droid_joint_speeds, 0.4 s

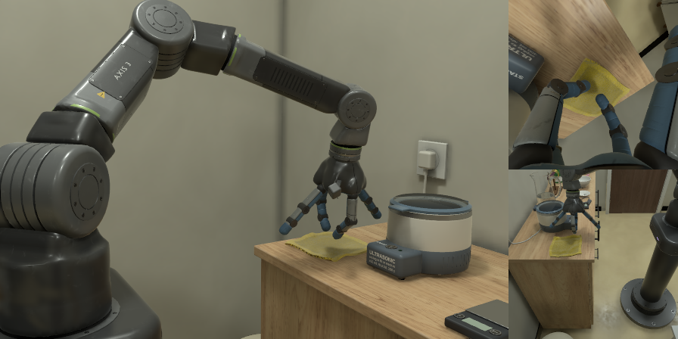R joints -43 48 -57 87 -126 -72 66, 563 103 861, 1 21 -98, 1 98 21, 18, tips 0 -17 146, 114 0 129, 0 17 147, -115 0 129. Camera -87 -696 1148, 50 85 -16, 86 -51 0

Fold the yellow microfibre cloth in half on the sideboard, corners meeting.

[-0.05, 0.24, -0.05, -0.70, -0.26, -0.29, 0.26, 0.88, 0.000, 0.000, 0.000, 0.000, 0.000, 0.000, 0.000, 0.000, 0.000, 0.000, 0.000, 0.000]
